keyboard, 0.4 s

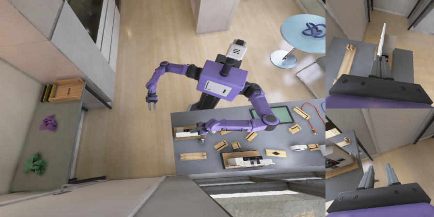R -195 1088 455, -6 74 -66, -100 1 10, 33. L 138 1118 252, -66 75 -5, -7 0 100, 6. Base. Camera 1347, -9 92 38, 100 9 0

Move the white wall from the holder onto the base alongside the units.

L> f10 x5
